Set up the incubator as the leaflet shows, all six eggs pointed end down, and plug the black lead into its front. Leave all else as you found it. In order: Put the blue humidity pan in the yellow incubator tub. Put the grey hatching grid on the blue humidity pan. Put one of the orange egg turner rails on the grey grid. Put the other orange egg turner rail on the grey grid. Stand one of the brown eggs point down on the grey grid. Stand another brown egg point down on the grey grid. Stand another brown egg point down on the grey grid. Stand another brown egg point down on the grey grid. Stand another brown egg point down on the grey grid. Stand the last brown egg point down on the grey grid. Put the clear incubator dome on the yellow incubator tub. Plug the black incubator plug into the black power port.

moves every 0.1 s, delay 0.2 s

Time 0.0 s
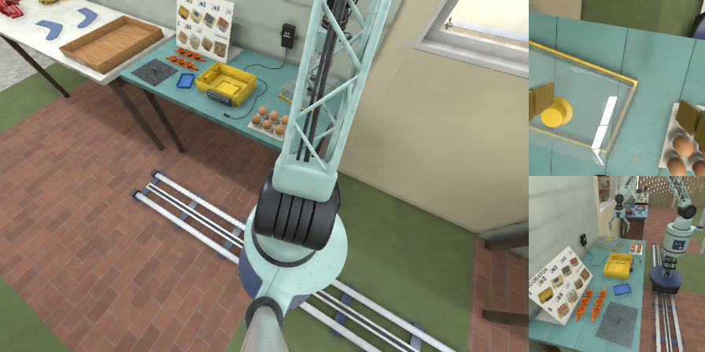C561 R566651452500600500450500413176e546474381

hold
B502500500
B509500500
B518500500
B528500500
B536499500
B543499499
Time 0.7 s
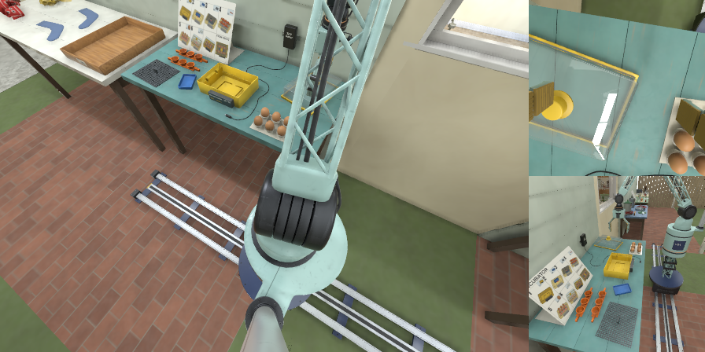C561 R566650452500600500450500413176e546474381

B550500499
B556500500
B560499500
B564499500
B566500499
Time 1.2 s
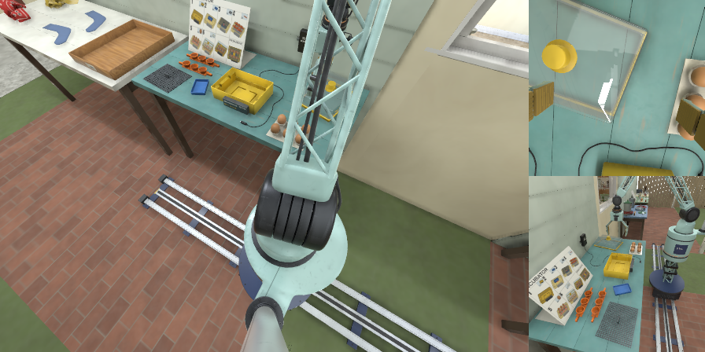C561 R566650452500600500450500413176e546474381

B567500499
B567499500
B566499500
B563500500
B558500499
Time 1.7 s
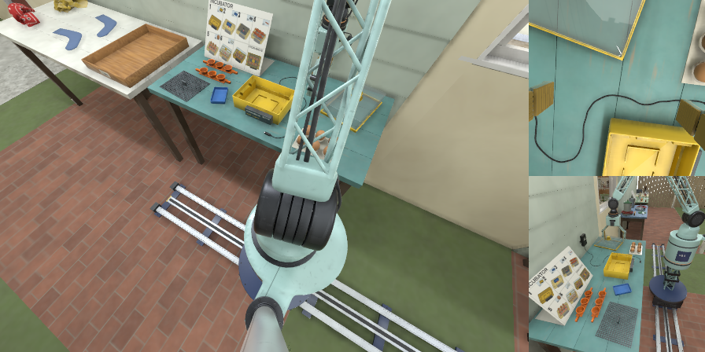C561 R566651452500600500450500413176e546474381

B552499499
B546500500
B539500500
B532499500
B523500500
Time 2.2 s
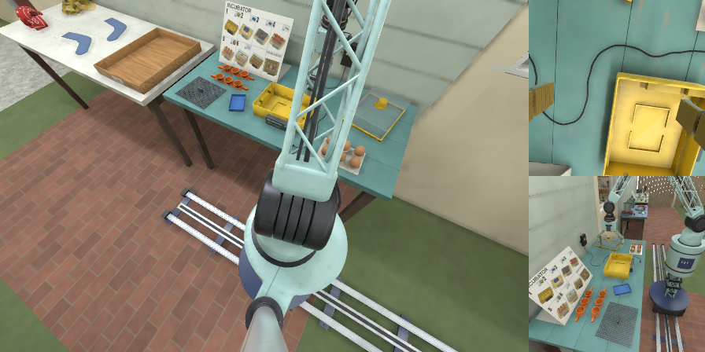C561 R566650452500600500450500413176e547474382

B514501500
hold
hold
hold
hold
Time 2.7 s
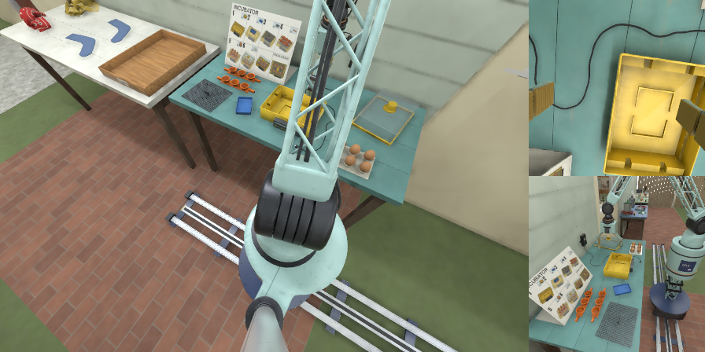C561 R566651452500600500450500413176e546474381

hold
hold
R490501500500504500500
R478502501500508500500
R462503502500513500500
R452504502500516500500
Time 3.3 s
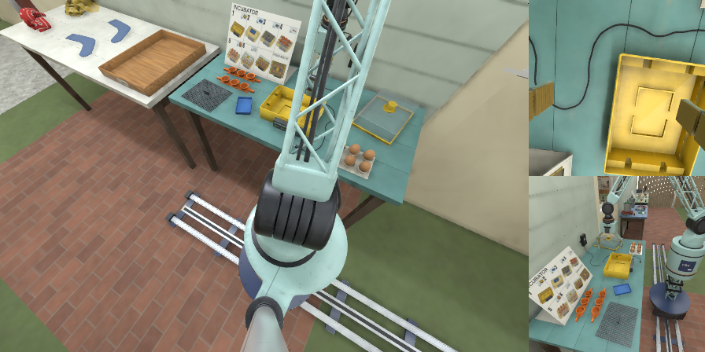C561 R563651452500600500447500415176e544474382

R446506501500518500500
R445506502500519500460
R446507502500519501460
R445507502500519502460
R445507502500518502460
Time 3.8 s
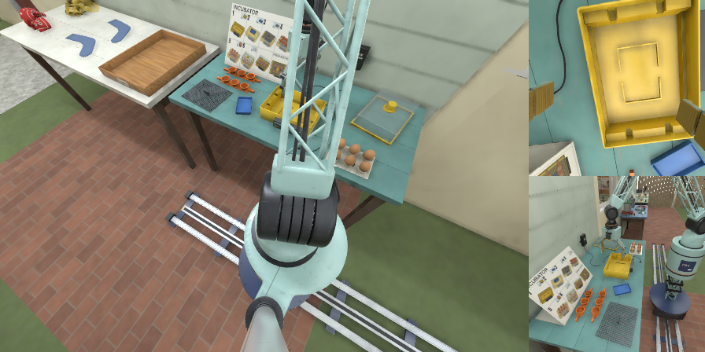C561 R537653454502600500423501437176e527474384

R445506502500518502460
R445507501500519502460
R445508501500519502467
R444510502500519502500
R445511503501518502500
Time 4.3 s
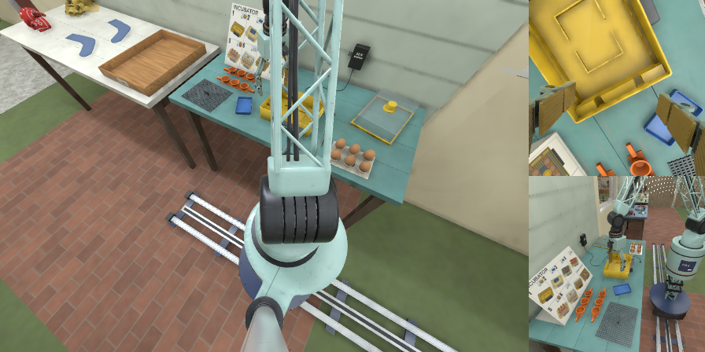C561 R508657455502600500405501468111e509476387

R447512503501518502500
R450514502500517502500
R462516501500513502500
R476515501501508502500
R490509501
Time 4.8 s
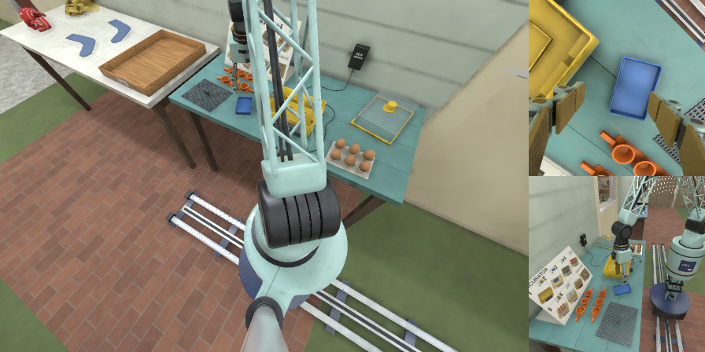C561 R480664455502600500400502501100e492482391

hold
R501500500500500502500
hold
hold
R500505500
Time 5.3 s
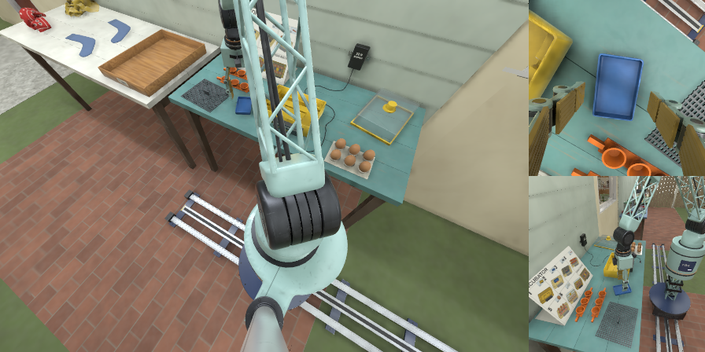C561 R476667456500600500400500506100e491484393

R500512500
R500520501
R500523500
R500520500
R500514500
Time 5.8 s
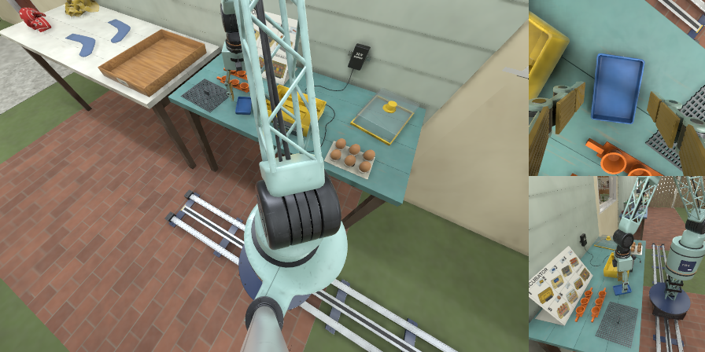C561 R476673456500600500400500506100e490488397

R500507499
hold
R500500500
R500500500500500500472
hold
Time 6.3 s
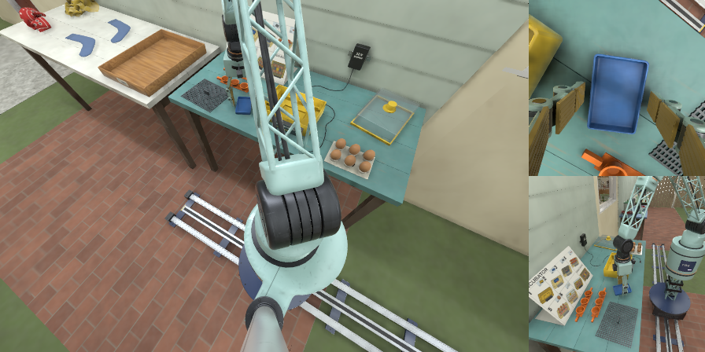C561 R476678456500600500400500506100e490491399

hold
hold
hold
hold
hold
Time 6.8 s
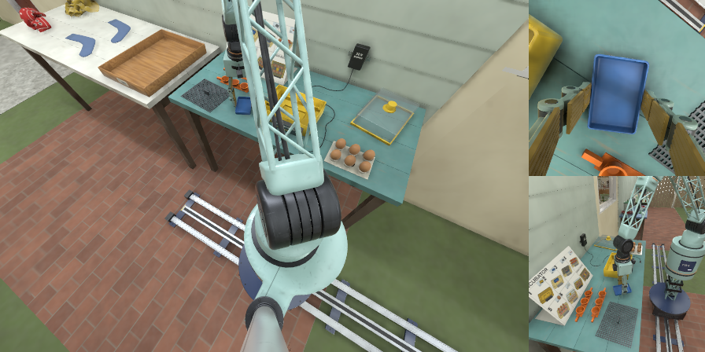C561 R476678456500600500400500506079e490491399

hold
R501491500500500500490
R502480500
R506466498500497500500
R512459497500494500500
R522460494499489500500
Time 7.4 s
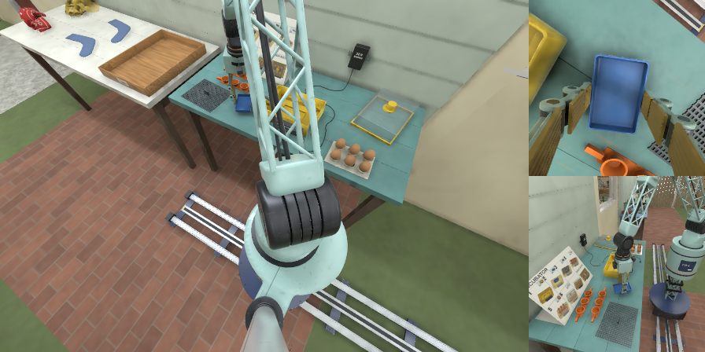C561 R477670455500600501400500504079e491485394

R530469492499485500500
R534482492499483499500
R535491491499483499500
R536498491499483499500
R536499492499482499500
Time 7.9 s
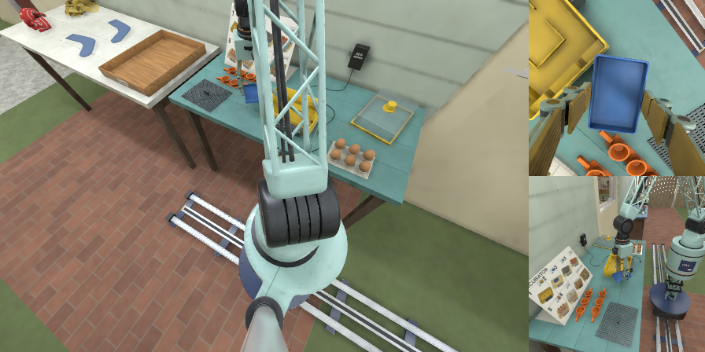C561 R492656452499600501403499477079e503474385

R535499491499482498500
R536499491499483498500
R536499491500483499500
R536500491500482499500
R535503491500482499500
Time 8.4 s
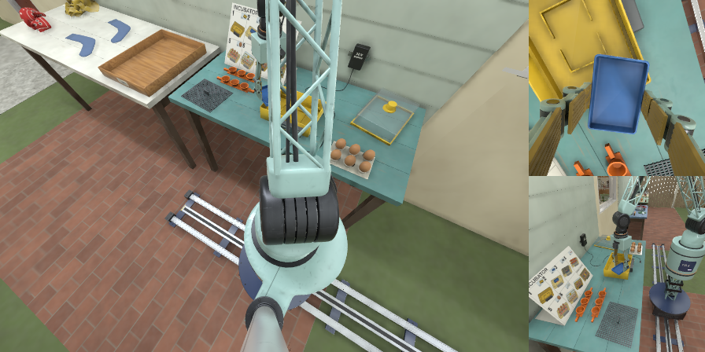C561 R511656447499600500415499447079e514472383

R535505492499483498500
R535508491499483498500
R535511491500483499500
R534520492500484499500
R530528493500486499500
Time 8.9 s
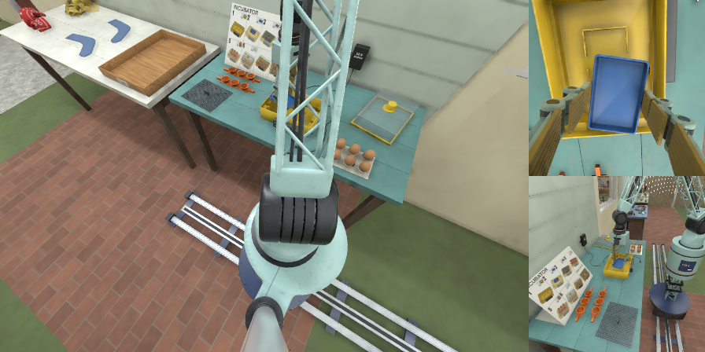C561 R530659442499600500437499422079e526472383

R518528496500491498500
R508522497500496498500
R502512499
hold
hold
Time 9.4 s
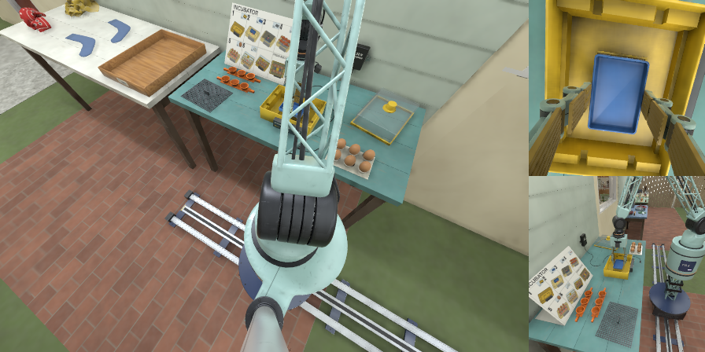C561 R539671440500600500450500414079e532480390

R499499500
hold
R499504500
R499508500
R500510500
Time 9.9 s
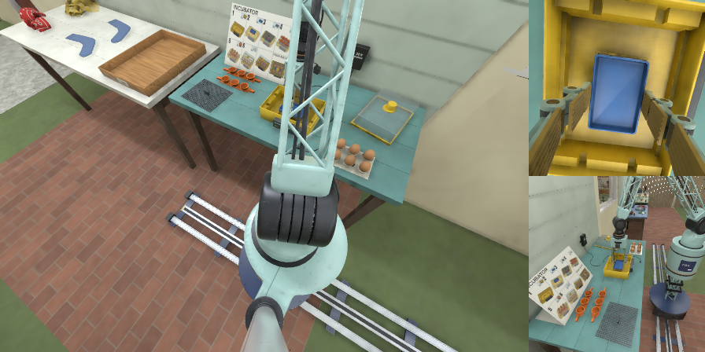C561 R539671440500600500450500414079e532480391

R500508500
R500507500501499500500
R500506500
R500505500
R500505500
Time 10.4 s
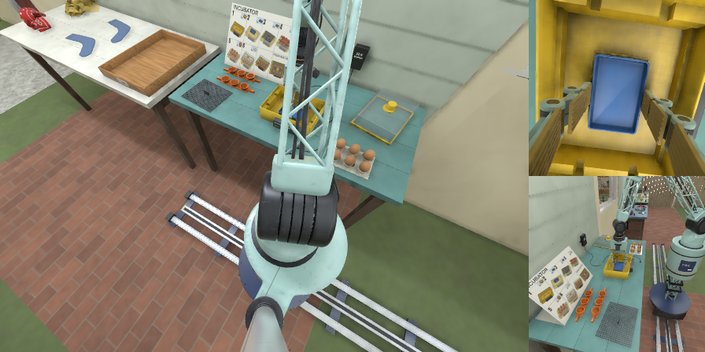C561 R539676440500600500450500413079e532483394

R500504500
hold
hold
R500501500500500500513
hold
hold
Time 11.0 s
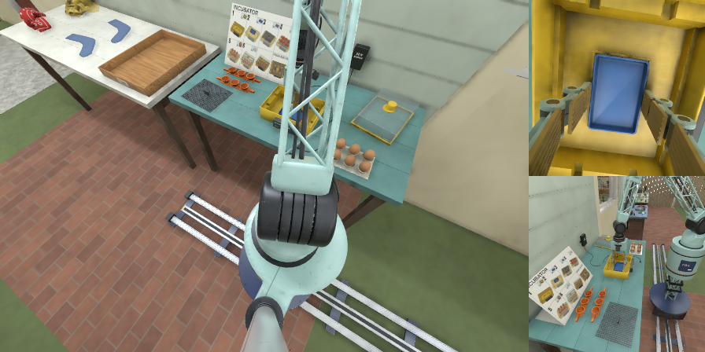C561 R539677440500600500450500413079e533484395

hold
hold
hold
R500494501
R499485501
R495473501
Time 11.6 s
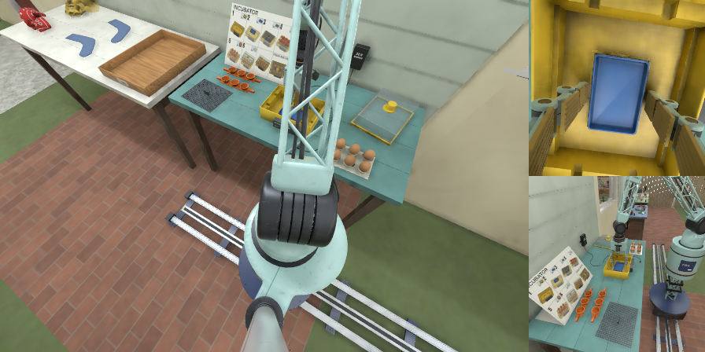C561 R539677440500600500450500413092e533483394

R487462504500501500500
R477458508
R466462512
R458472514499501500500
R452480516
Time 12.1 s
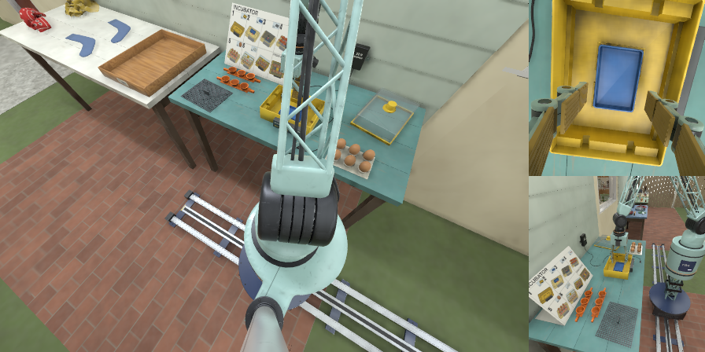C561 R532660443500600501449501414092e525472383

R450486517499501501460
R449491519499501501460
R448494518500501501460
R447497518500501502460
R448499517500501502461
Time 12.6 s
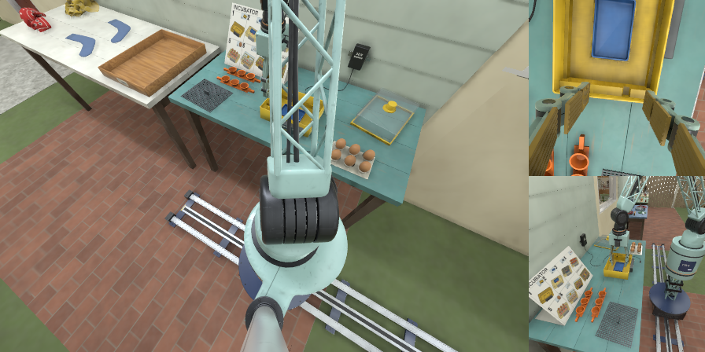C561 R506651451502600500448501415072e508472382

R448501518501501502500
R447502518501501502500
R447503518501501502500
R448505518500501502500
R447504517
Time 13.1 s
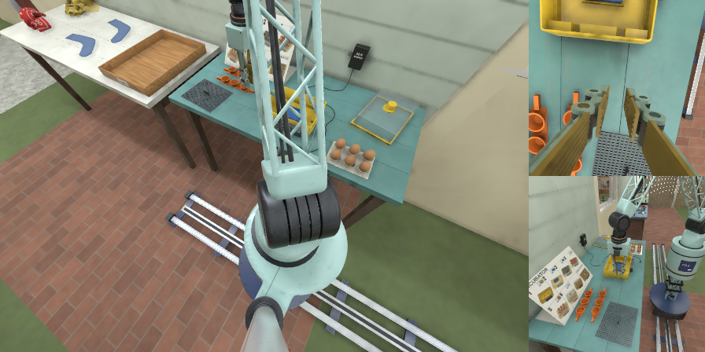C561 R478650461502600500446501416026e493477386

R448504517501501502500
R448505518501502501500
R448505518
R447506518501501502500
R448506518
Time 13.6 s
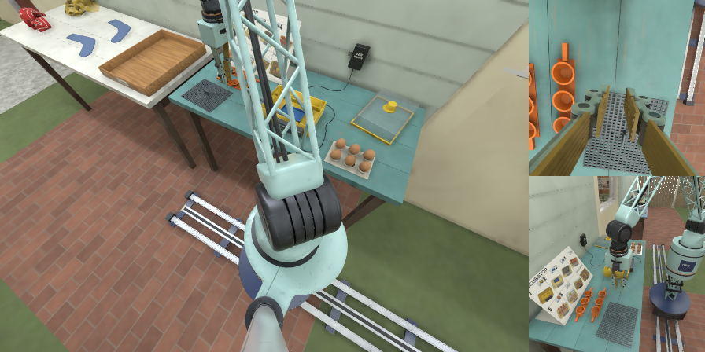C561 R451652470502600499444500417026e477487391

R450507518502501502500
R457508515
R468509511501501502500
R482507507
hold
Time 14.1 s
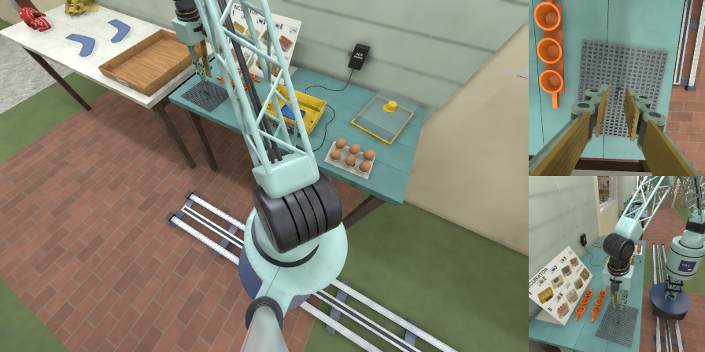C561 R426655479502600499442500418026e463498396

hold
R500499500501500501500
hold
hold
R501508500
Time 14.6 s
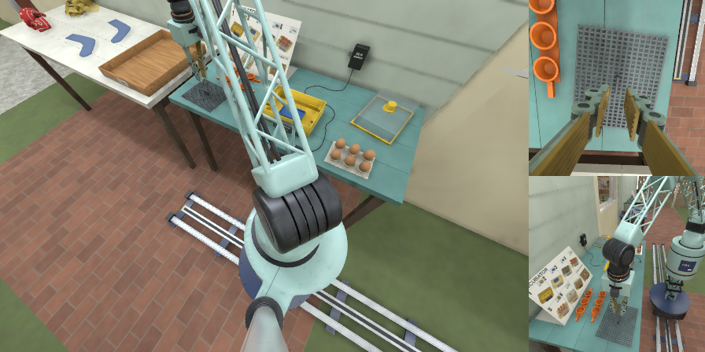C561 R422656480500600500442500419026e462499396

R501517500
R500529500
R500536500
R500537500
R501532500
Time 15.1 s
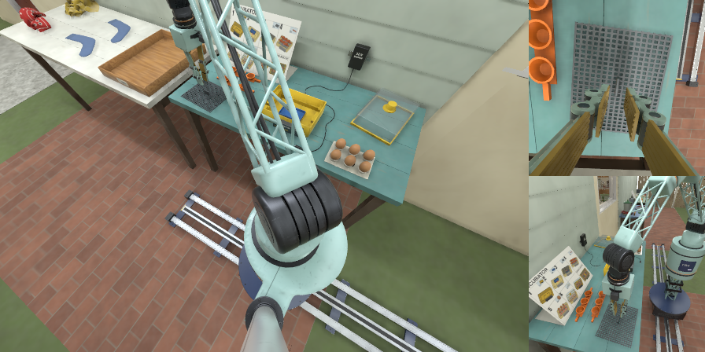C561 R423665480500600500442500419026e461505401

R501524500
R500518500
R500510500
hold
R500499500
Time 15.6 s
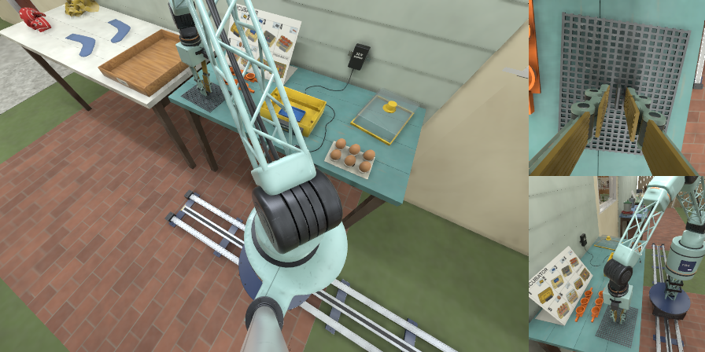C561 R423679480500600499442500419026e459512405

R500499499500500500474
hold
hold
hold
hold
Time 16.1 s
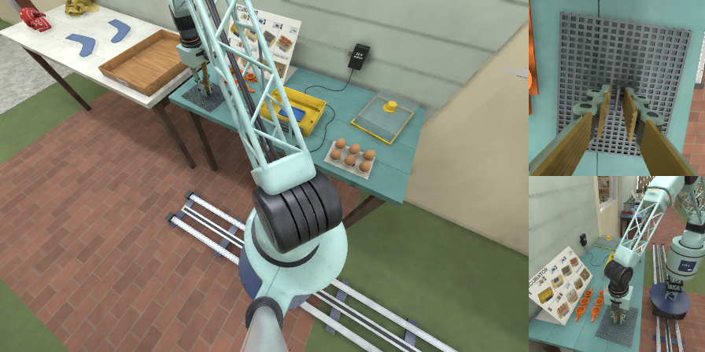C561 R423679480500600500442500419008e459511404

hold
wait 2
R501491500
R505481499
R515469495500499500500
R526466491
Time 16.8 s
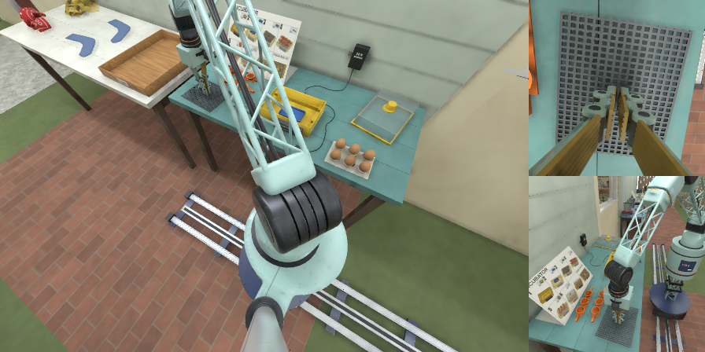C561 R423677480500600500442500419005e460509403

R537467487
R543474485499499500500
R547481484
R548485484498499499500
R550489483498499498500
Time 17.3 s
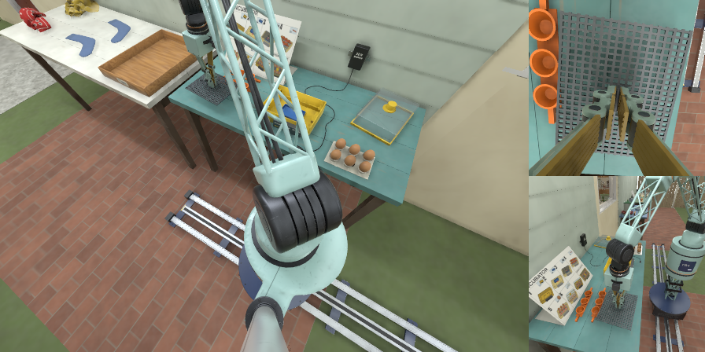C561 R440661474499600502443501418005e474492395

R550491483498499498500
R550492483
R550494483498499498500
R551496483
R551497483499499498500
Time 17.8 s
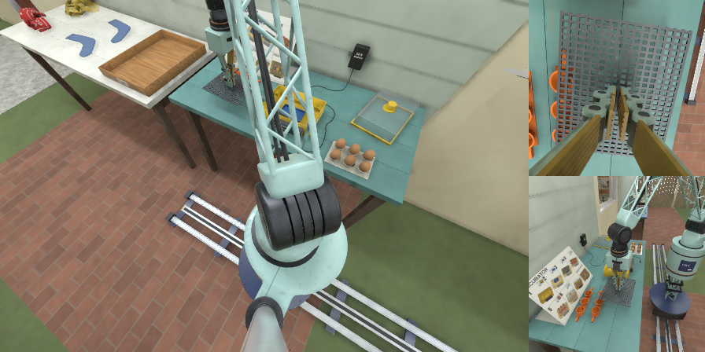C561 R466656465499600501445500417005e489481389

R551497482499499499500
R551498482499499498500
R551499483499499498500
R550499483498499498500
R551499483499499498500
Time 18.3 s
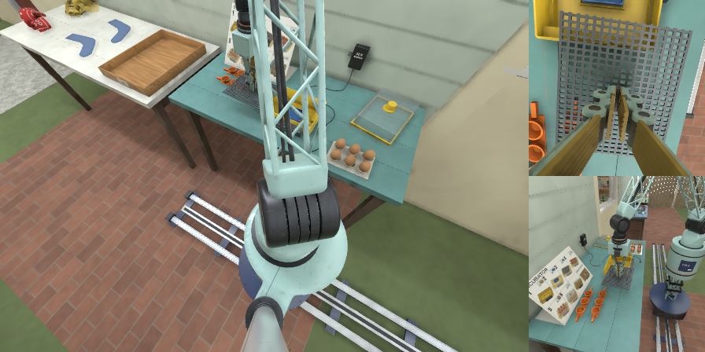C561 R493654456499600501446500416005e505474385

R550499483499499499500
R551500483499498499500
R551502483
R550504483499499498500
R546505485
